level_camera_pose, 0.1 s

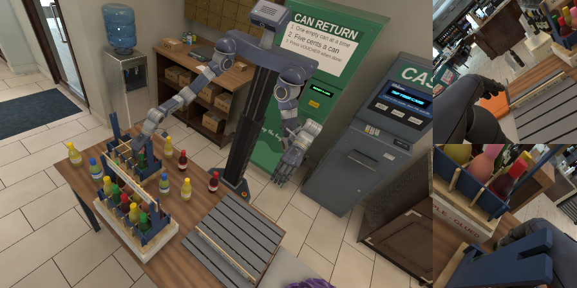R -270 863 768, -2 100 1, -63 0 -78, 23, tips 15 25 125, 24 63 126, 6 63 126, -10 43 56, -22 41 51. L 376 666 580, -15 97 -19, 59 24 77, 96, tips 15 12 123, 21 -106 124, 4 -106 125, -13 -107 122, -28 -104 102. Base. Camera 1013, 11 67 73, 99 -15 0
R432716442498600501437500422023t500500500i500500500m500500500r500500500l500500500 L594667395485597481559524577096t500500500i500500500m500500500r500500500l500500500 B500500500

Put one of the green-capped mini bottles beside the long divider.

R432714442498600501437500422029t500496500i500504500m500504500r500499501l501499501 L594666395
